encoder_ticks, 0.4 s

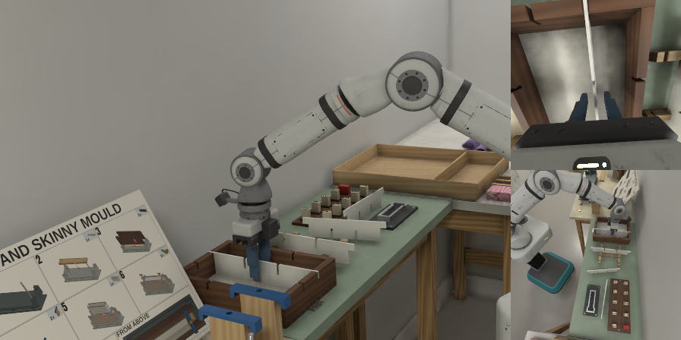R joints -35 51 71 0 57 15, 605 384 43, -1 0 -100, 35 -94 0, 30. Torso joints 506. Camera -549 1188 662, 79 -55 -27, -59 -80 -8
1649,2633,2860,2052,2702,2214,30,506

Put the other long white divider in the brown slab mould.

1649,2615,2857,2052,2723,2214,30,506
